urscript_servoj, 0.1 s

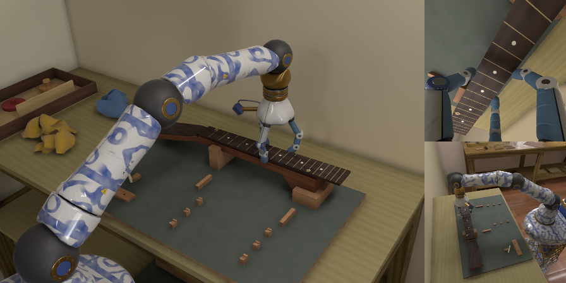R joints 5 51 -12 45 9 84 -15, 659 -110 99, -1 -1 -100, 100 1 -1, 69, tips 0 -46 146, 35 20 146, -35 20 146. Torso joints 505. Base. Camera -242 -632 777, 66 53 -53, 60 -80 -5
servoj([0.0924, 0.8948, -0.2177, 0.7915, 0.1619, 1.4730, -0.2601])
rq_move(132)
set_thumb([0.000, -0.046, 0.146])
set_index([0.035, 0.020, 0.146])
set_middle([-0.035, 0.020, 0.146])
set_torso([0.505])
set_base([0.000, 0.000, 0.0000])

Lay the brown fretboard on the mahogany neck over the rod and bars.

servoj([0.0927, 0.8944, -0.2169, 0.7973, 0.1627, 1.4684, -0.2615])
rq_move(159)
set_thumb([0.000, -0.034, 0.144])
set_index([0.032, 0.012, 0.145])
set_middle([-0.030, 0.011, 0.144])
